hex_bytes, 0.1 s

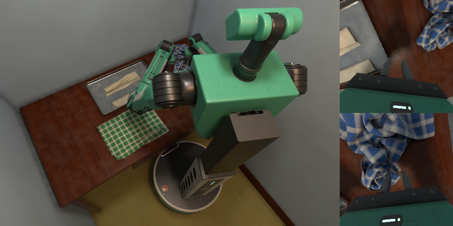R 249 1141 1066, 0 100 0, 96 0 28, 30. L 59 1080 937, -1 100 8, 100 0 7, 30. Base. Camera 1996, 8 87 49, 100 -9 0

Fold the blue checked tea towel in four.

7FB7F58147FF7FD81DBA1800800800800800800BAD800800800
